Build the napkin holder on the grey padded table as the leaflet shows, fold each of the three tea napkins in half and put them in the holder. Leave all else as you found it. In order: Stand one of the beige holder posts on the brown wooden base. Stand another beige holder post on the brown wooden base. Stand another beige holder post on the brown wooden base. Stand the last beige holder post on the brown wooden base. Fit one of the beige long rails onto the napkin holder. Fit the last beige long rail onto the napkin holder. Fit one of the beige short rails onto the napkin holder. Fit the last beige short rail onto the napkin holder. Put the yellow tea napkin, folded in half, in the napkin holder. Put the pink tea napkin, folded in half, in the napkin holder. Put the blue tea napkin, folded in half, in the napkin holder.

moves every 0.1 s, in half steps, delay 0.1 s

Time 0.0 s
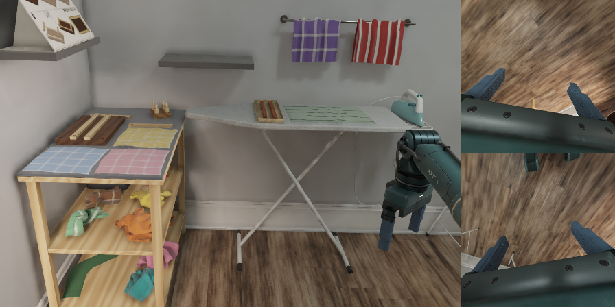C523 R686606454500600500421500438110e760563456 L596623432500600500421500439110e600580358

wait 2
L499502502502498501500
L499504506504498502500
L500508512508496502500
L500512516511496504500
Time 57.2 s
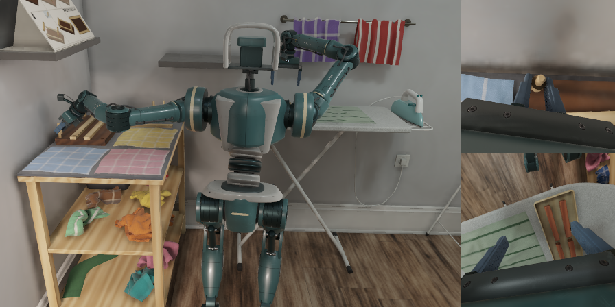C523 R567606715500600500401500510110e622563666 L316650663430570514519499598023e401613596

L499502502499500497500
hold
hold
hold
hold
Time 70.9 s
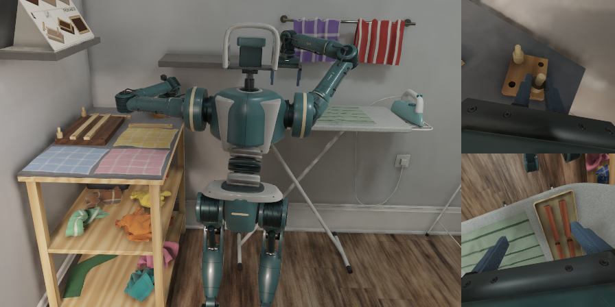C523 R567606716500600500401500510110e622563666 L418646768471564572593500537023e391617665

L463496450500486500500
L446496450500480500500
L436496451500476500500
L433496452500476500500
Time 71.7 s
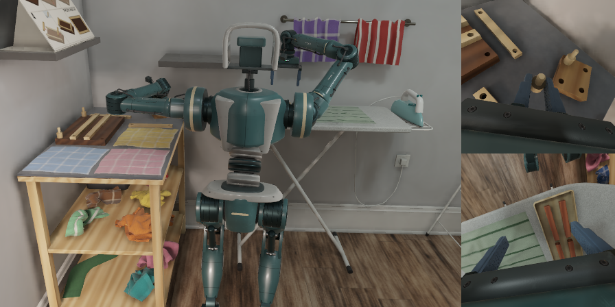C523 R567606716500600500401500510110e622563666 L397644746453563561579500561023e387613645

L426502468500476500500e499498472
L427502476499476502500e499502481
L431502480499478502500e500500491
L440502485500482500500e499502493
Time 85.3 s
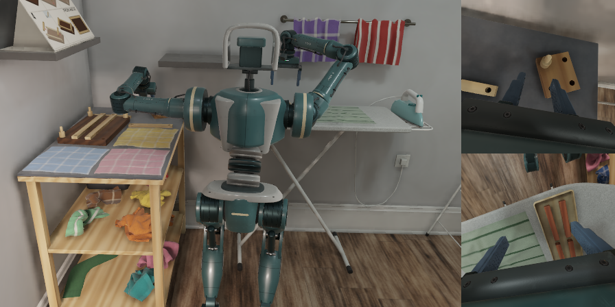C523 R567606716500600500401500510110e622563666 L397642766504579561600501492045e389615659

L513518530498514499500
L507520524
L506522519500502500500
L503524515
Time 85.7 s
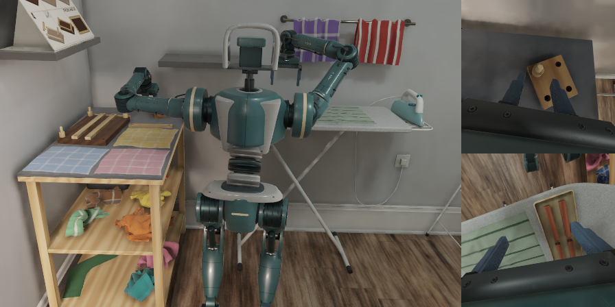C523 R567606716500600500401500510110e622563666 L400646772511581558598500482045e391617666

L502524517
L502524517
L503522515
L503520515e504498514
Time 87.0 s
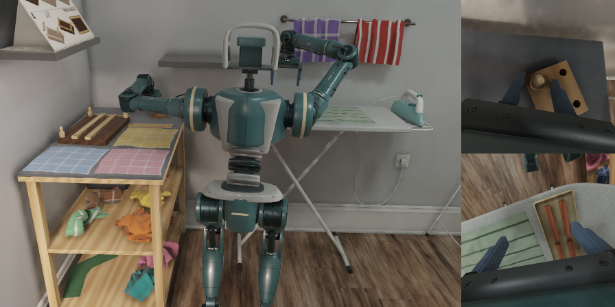C523 R567606716500600500401500510110e622563666 L401655779510581558598500482045e393618672

hold
hold
hold
hold
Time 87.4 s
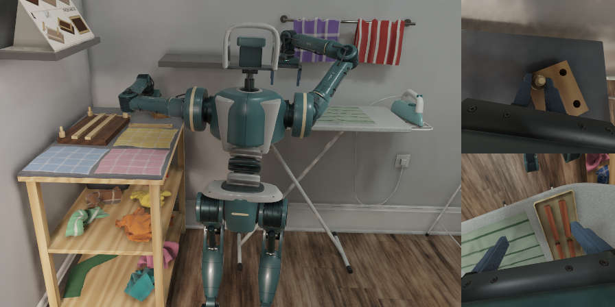C523 R567606716500600500401500510110e622563666 L401655779510581558598500482023e393618672

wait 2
L500498500
L500496500
L500490500
L500488500
L500484500
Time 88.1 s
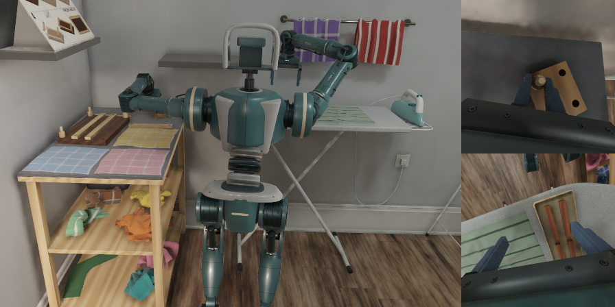C523 R567606716500600500401500510110e622563666 L401654779510581558598500482023e393618672

L500484500
L500482500
L501482498
L499482490500498500500
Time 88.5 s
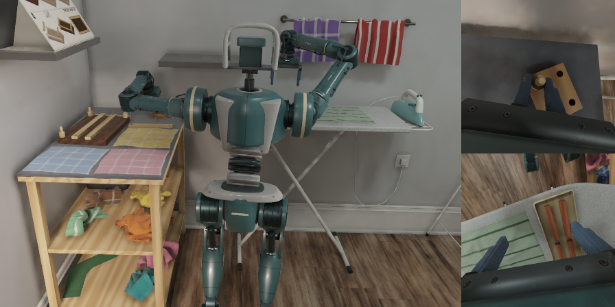C523 R567606716500600500401500510110e622563666 L401650779510581558598500482023e394617672

L495484477500496500500
L491486458500494500500
L487488445500492500500
L485490437500490500500
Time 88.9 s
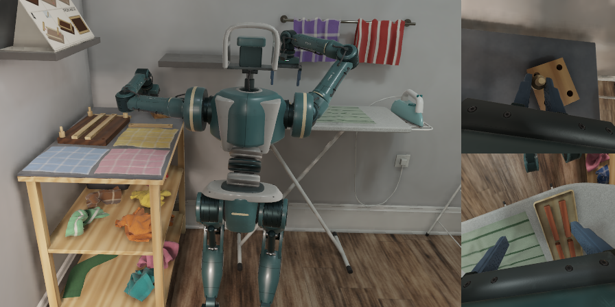C523 R567606716500600500401500510110e622563666 L400647774509581558599500485023e392616668

L486490435500490500500
L487488436498488499500
L488488439498488499500
L486492442500484500500
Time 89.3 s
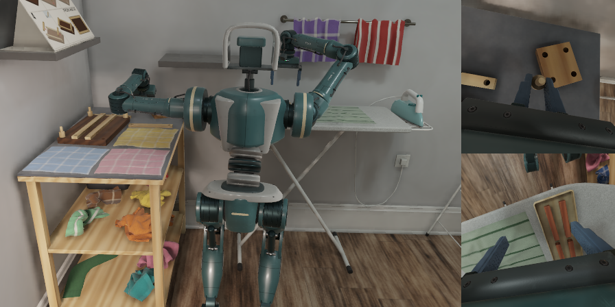C523 R567606716500600500401500510110e622563666 L396644758503581559600500494023e388614654

L486494447500478500500
L485496448500472500500
L486498451500470500500
L486498451500470500500
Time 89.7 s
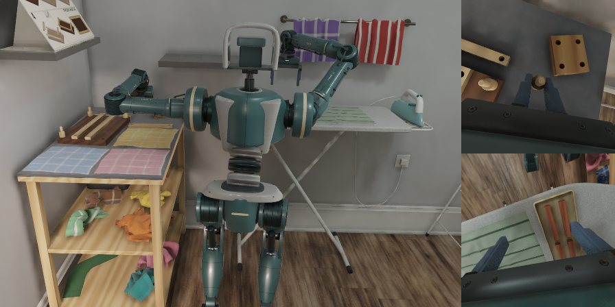C523 R567606716500600500401500510110e622563666 L393643747493581559599500512023e387612642

L486498451500470500500e501502464
L484498450500470500500e504500468
L486498451500470500500
L487500449498468499500
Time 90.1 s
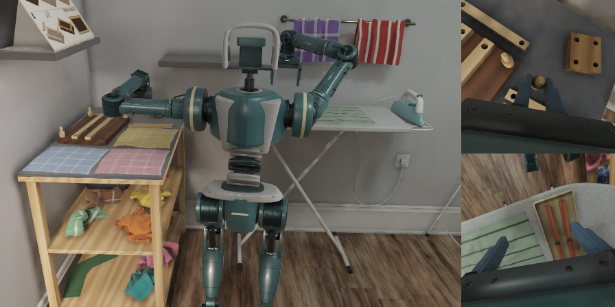C523 R567606716500600500401500510110e622563666 L389643736480581556594500534023e387611633

L487498449500468500500
L485498448500470500500
L485498448499470502500
L487498449497470501500
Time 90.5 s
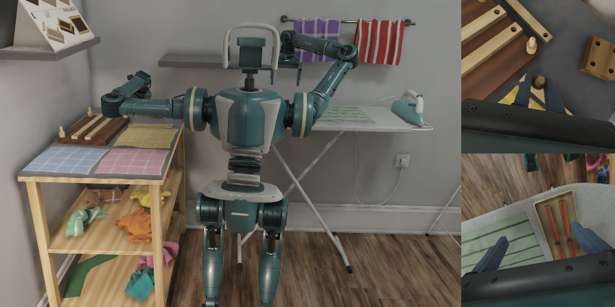C523 R567606716500600500401500510110e622563666 L387642726469581550585500552023e388609626

L487498449500470500500
L487498449500468500500
L488498448500468500500e507502479
L488500448500470500500
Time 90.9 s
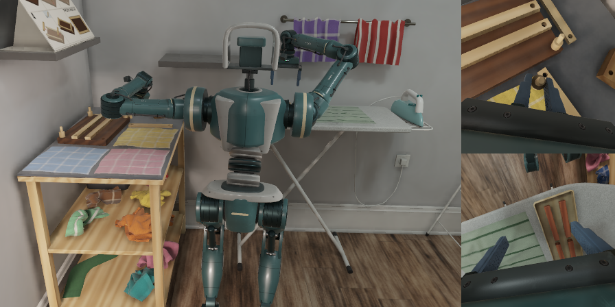C523 R567606716500600500401500510110e622563666 L383642714457581540569500573023e390608620

L486500447500470500500
L486502447498470499500
L486502447500470500500
L487502445500470500500
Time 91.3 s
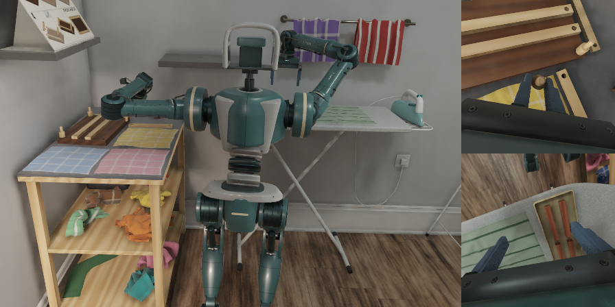C523 R567606716500600500401500510110e622563666 L380642702449581529550500586023e392608614

L488504443500468500500
L487504445500468500500e511500476
L487504445500470500500e513500477
L487504445498470499500e513496477
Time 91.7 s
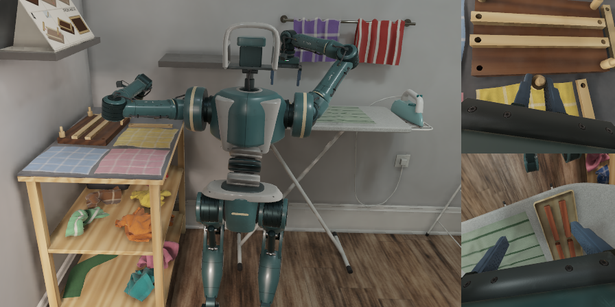C523 R567606716500600500401500510110e622562666 L377643690444581517529500596023e395607608

L488504443498470499500e513498475
L487502445500470500500
L488504443499470502500
L488504443499468502500
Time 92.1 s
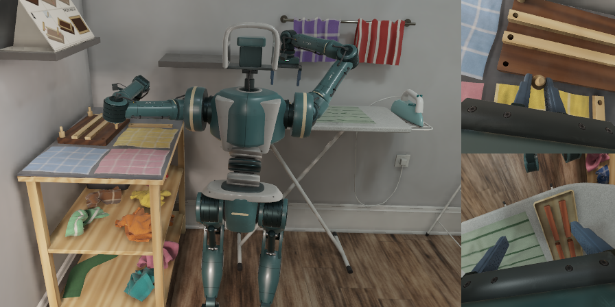C523 R567606716500600500401500510110e622563666 L374644680442581506510500600023e398606602

L489504446500470500500
L491504450500472500500
L492502457500476500500
L494500469500484500500
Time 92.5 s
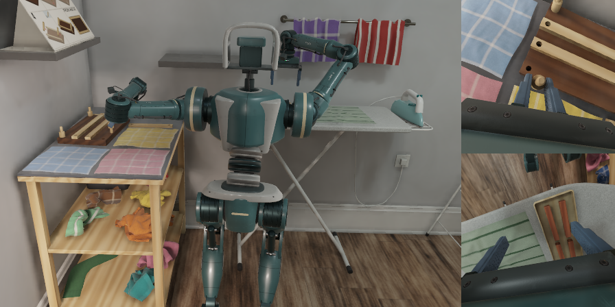C523 R567606716500600500401500510110e622563666 L371645667442581491485500599023e401605597

L496500482500490500500e504506493
hold
hold
L500502500
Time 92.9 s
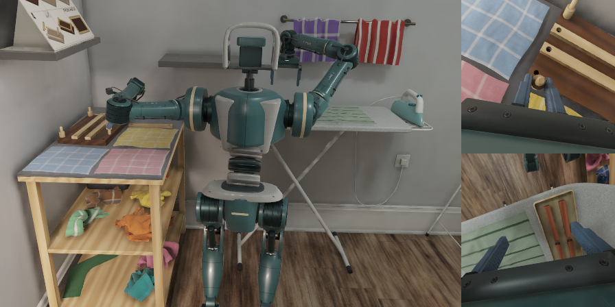C523 R567606716500600500401500510110e622562666 L371645663443581487479500598023e402605595

hold
hold
L498500499
L495500497
L490502497
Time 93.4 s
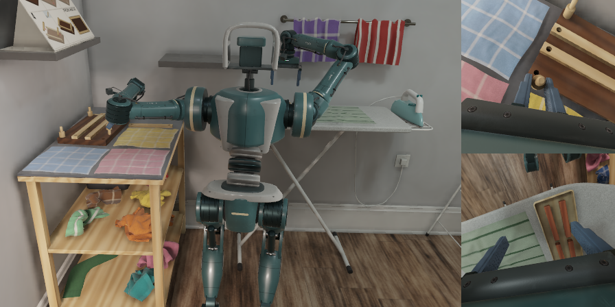C523 R567606716500600500401500510110e622562666 L370645663443581487479500598023e402605595

L490502497
L490502497
L490502497
L490504497
